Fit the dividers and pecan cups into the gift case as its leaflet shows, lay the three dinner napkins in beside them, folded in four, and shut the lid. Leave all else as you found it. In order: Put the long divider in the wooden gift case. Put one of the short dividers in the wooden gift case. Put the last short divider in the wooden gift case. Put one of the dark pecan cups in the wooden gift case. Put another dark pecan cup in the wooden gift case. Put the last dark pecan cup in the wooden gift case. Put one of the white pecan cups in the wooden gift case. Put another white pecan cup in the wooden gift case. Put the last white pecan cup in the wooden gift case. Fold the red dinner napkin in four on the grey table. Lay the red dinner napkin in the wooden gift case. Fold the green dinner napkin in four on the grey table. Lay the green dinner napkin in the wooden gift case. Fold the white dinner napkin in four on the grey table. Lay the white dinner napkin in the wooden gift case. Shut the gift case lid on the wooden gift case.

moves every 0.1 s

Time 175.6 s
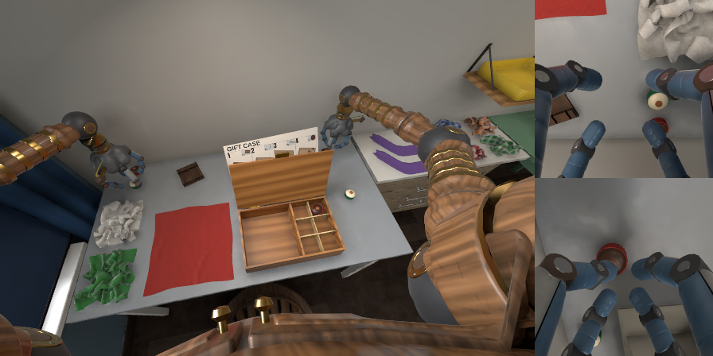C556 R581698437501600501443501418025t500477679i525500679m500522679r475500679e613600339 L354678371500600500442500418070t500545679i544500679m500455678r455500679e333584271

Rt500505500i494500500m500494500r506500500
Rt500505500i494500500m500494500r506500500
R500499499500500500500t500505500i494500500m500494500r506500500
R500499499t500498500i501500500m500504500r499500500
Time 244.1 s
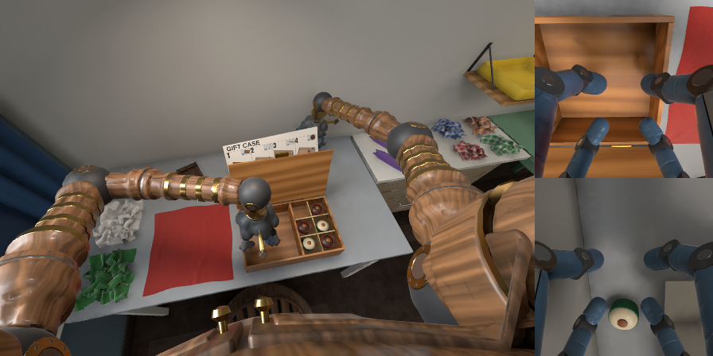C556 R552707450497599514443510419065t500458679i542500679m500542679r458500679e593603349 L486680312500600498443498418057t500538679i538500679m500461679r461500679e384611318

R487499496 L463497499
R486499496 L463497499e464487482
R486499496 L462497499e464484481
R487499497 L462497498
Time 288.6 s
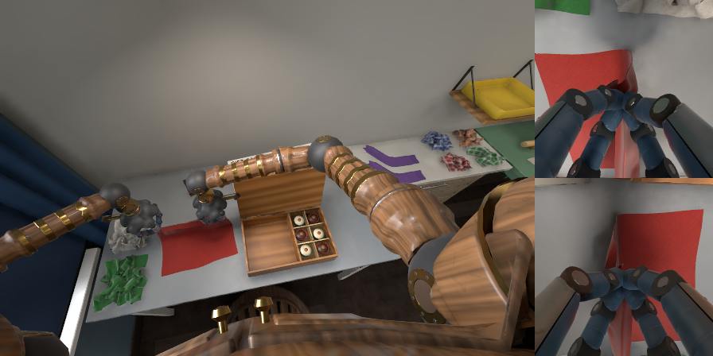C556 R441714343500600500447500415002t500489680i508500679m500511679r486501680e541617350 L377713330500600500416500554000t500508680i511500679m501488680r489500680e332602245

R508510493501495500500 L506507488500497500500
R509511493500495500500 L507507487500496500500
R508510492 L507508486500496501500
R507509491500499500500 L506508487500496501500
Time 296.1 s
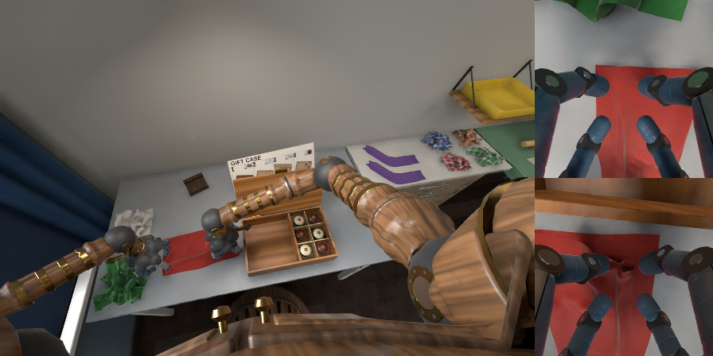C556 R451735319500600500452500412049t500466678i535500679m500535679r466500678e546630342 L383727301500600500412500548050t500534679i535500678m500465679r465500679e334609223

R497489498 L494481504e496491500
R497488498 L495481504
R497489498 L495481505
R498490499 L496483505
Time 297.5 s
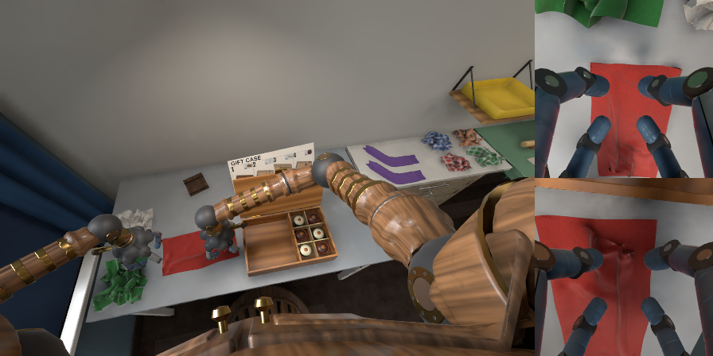C556 R448728319500600500452500412072t500454679i545500679m500545679r455500678e544628343 L379715305500600500412500548050t500534679i535500678m500465679r465500679e330601223

R497503503t500483500i518500500m500518500r482500500
R496504503t500483500i518500500m500518500r482500500
R495504502t500488500i513500500m500514500r487500500
R494504503m500508500
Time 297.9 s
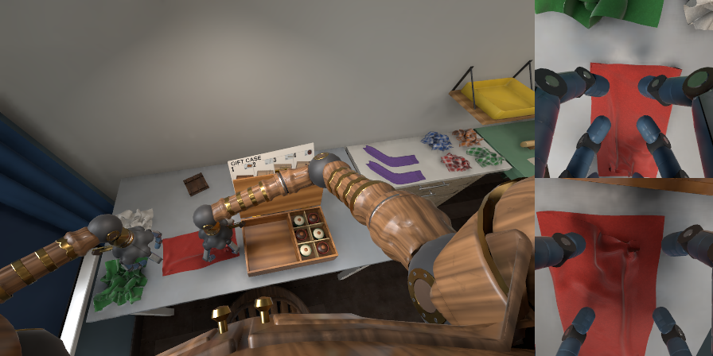C556 R446730320501600500452500412114t500433679i566500679m500566679r434500679e542628343 L379715305500600500412500548050t500534679i535500678m500465679r465500679e330601223

R494504504
R494505504
R494505504
R495504504
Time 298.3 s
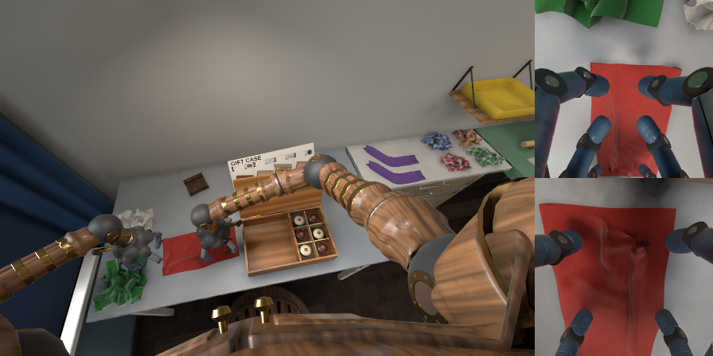C556 R442733322501600500452500412119t500431679i569500679m500569679r431500679e538628342 L379715305500600500412500548050t500534679i535500678m500465679r465500679e330601224

R495504504
R495505504
R494504504
R494504504
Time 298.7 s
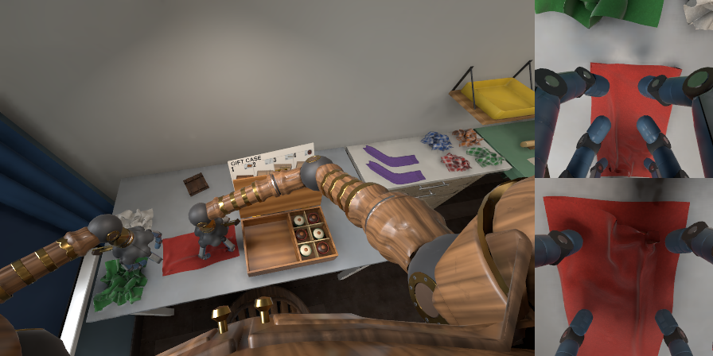C556 R439735324501600500452500412119t500431679i569500679m500569679r431500679e536629341 L379715305500600500412500548050t500534679i535500678m500465679r465500679e330601223

R495505503
R497506502
R499506501
R500507500
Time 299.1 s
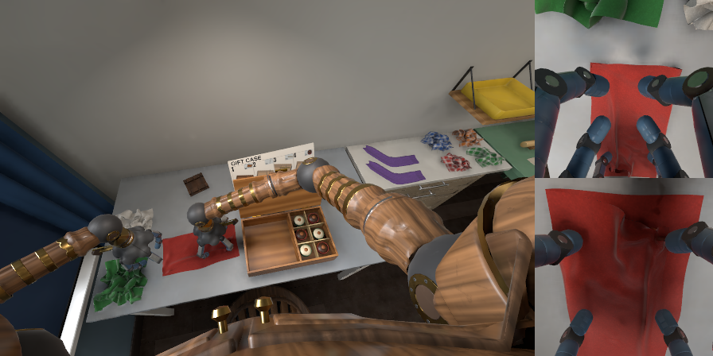C556 R438738326501600500452500412119t500431679i569500679m500569679r431500679e533630340 L379715305500600500412500548050t500534679i535500678m500465679r465500679e331601223

R500506500
R501504499
R501502499
R501501499
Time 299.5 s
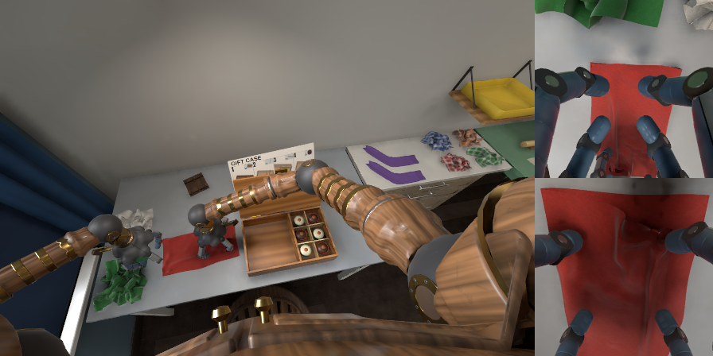C556 R437740326500600500452500412119t500431679i569500679m500569679r431500679e533631339 L379715305500600500412500548050t500534679i535500678m500465679r465500679e330601223

R501500500
hold
hold
hold
R501501499
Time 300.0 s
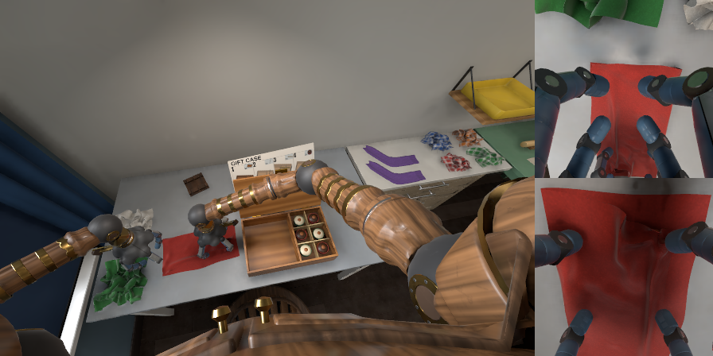C556 R437741326500600500452500412119t500431679i569500679m500569679r431500679e533631339 L379715305500600500412500548050t500534679i535500678m500465679r465500679e330601223

R501503499
R501505500
R501506500
R501507500
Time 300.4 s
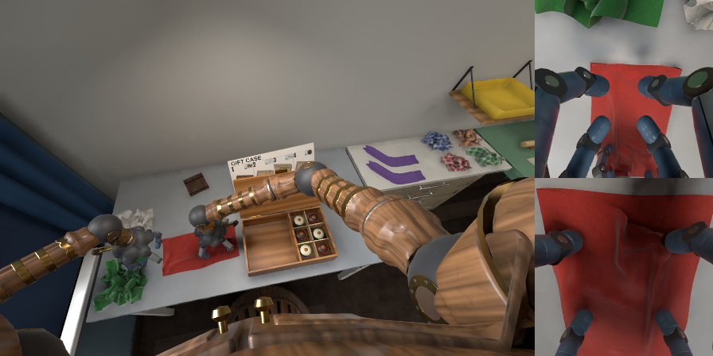C556 R437743326500600500452500412119t500431679i569500679m500569679r431500679e532632338 L379715305500600500412500548050t500534679i535500678m500465679r465500679e330601223

R501507500
R501506500
R501504500
hold
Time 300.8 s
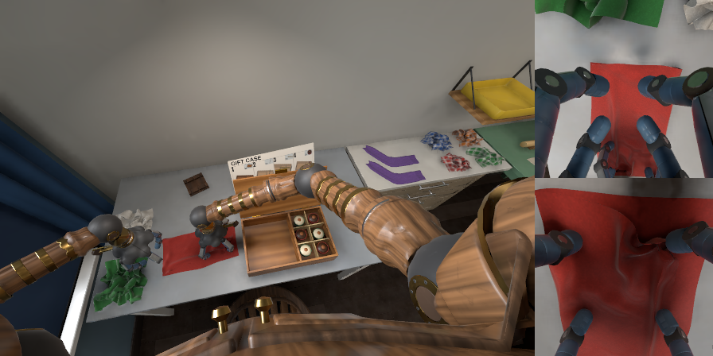C556 R437745327500600500452500412119t500431679i570500679m501569679r431500678e532633338 L379715305500600500412500548050t500534679i535500678m500465679r465500679e330601224

hold
R502502499t500496500i503500500m499504500r495500500
R504502498t500490500i510500500m499511500r488500500
R505502497t500482500i518500500m499518500r481500500
R505502497t500477499i525499499m499525499r474500499
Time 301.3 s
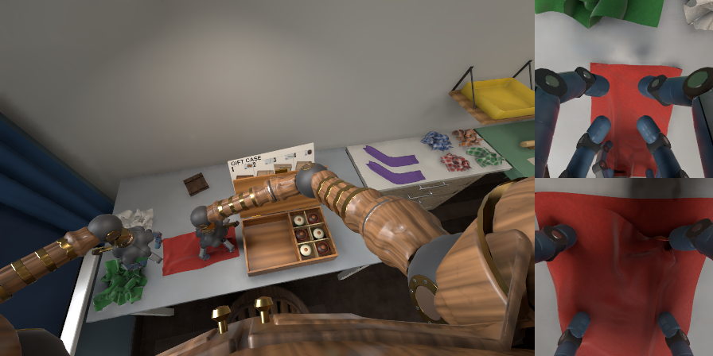C556 R438745326500600500452500412138t500420679i576501679m500577679r423500679e533633338 L379715305500600500412500548050t500534679i535500678m500465679r465500679e330601224

R504502497t500486500i527499498m500526499r474500499
R504502497t500496500i522499497m500520498r479500498
R504501497i514499497m501504499r486500498
R504500497i498500501m501493501r494500499
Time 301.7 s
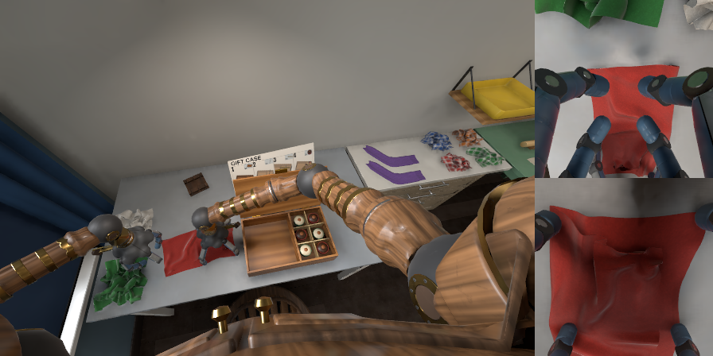C556 R439746326500600500452500412176t500407679i603500677m500602677r397500677e534633338 L379715305500600500412500548050t500534679i535500678m500465679r465500679e330601224

R504500498t500502500i490500502m500490501r506500501e499498502
R505500498t500509501i488501504m500491503r511500504
R505500498t500517501i479500504m500481504r523500505
R505501497t500523501i470500503m500470503r532500504
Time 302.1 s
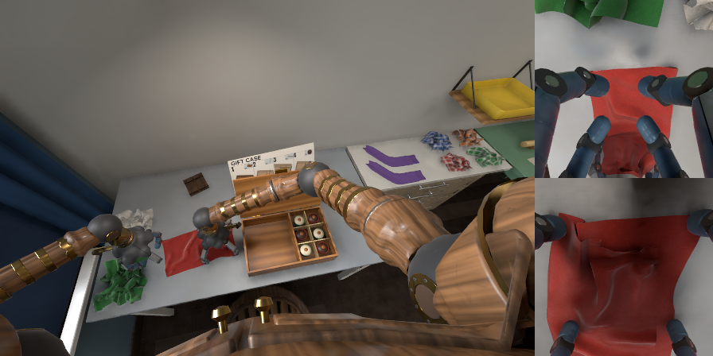C556 R440745325500600500452500412162t500412679i594500679m500594679r402500679e535632338 L379715305500600500412500548050t500534679i535500678m500465679r465500679e330601224

R505502497t500520500i469500501m500469501r533500502
R505504498t500512499r525500500
R505505498t500506499i490500498m500493498r513500498
R505505497t500506498i495500497m500498497r508500497
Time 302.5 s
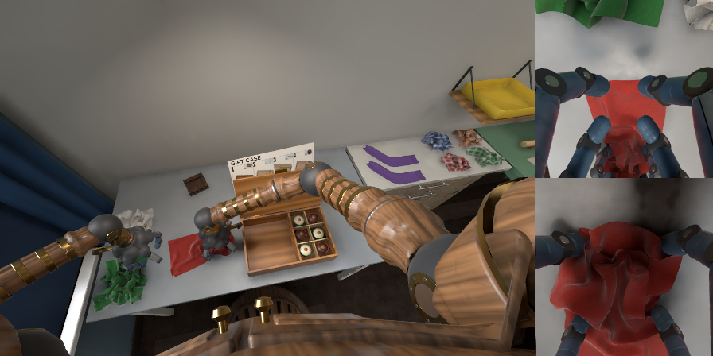C556 R441744325499600500452500412106t500436679i564500680m499562680r432500681e536633339 L378715305500600500412500548050t500534679i535500678m500465679r465500679e330601224

Rt500514498i490500497m501493497r512500497
Rt500510499i494500498m501496498r507500498
Ri497500500m500498500 L501498499
Rt500503501i499500501m500499501
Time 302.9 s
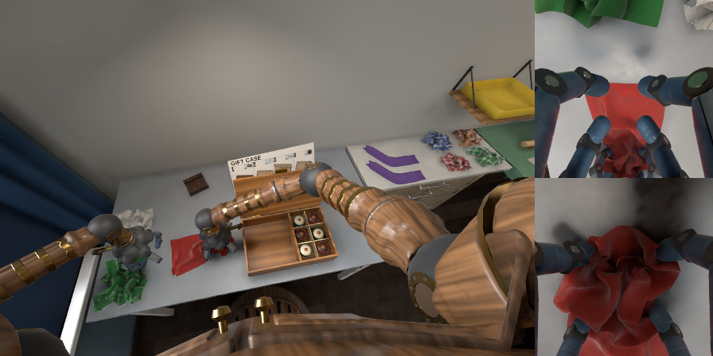C556 R442745324500600500452500413091t500447677i557500677m500558678r440500678e536633338 L379715305500600500412500548050t500534679i535500678m500465679r465500679e330601224

Rt500502501i500500501m500500501r501500501
R502501499t500501501i501500501m500501501r500500501
R502500499t500501501r501500501
R501498499
R501494499
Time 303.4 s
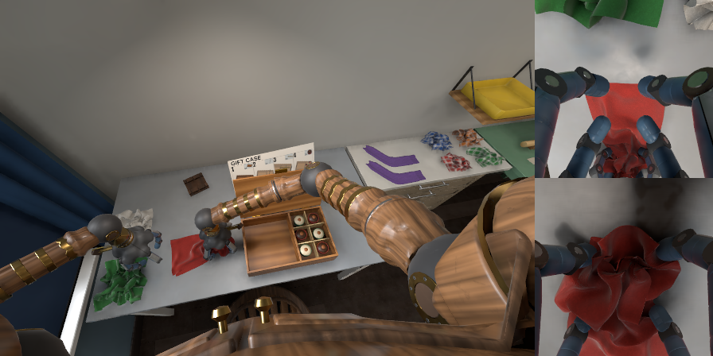C556 R442745324500600500452500412089t500450679i558500679m500558679r440500679e536633339 L379715305500600500412500548050t500534679i535500678m500465679r465500679e330601224

R501490498t500501500i499500500m500499500
R501488499r501500500
R501487500
R501486500t500501500
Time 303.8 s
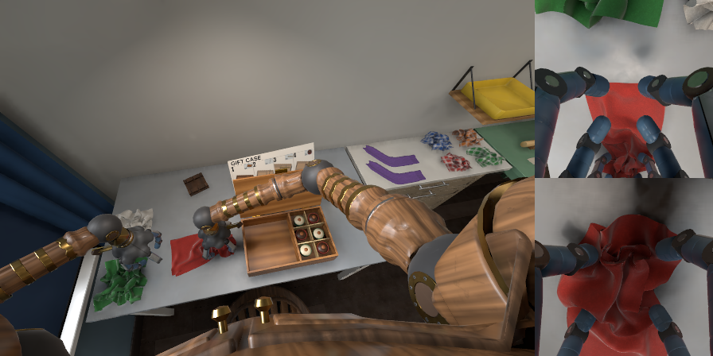C556 R442741324500600500452500412088t500450679i557500679m500558679r441500679e537631340 L379715305500600500412500548050t500534679i535500678m500465679r465500679e330601223

R501487500
R501487499t500496500i497500500m500497500r504500500
R501487498t500489500i503500500m500502500r499500500
R501487499t500484500i509500500m500508500r493500500
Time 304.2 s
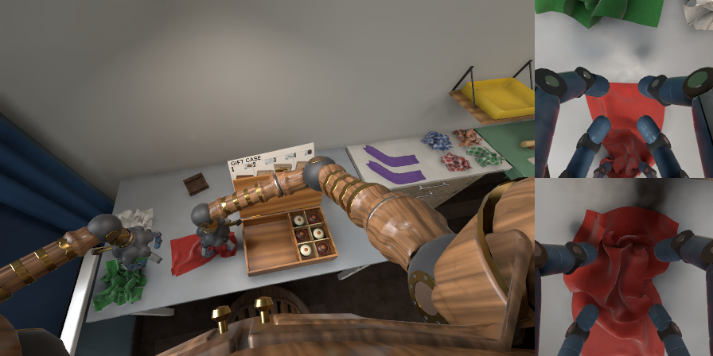C556 R442734324500600500452500413091t500446679i556500679m500557679r443500679e538629342 L379715305500600500412500548050t500534679i535500678m500465679r465500679e330601223

R501487499t500483500i515500500m500514500r486500500
R501487500t500483500i517500500m500517500r483500500e498492505
R501487499t500483500i518500500m500518500r482500500
R501488499t500483500i518500500m500518500r482500500
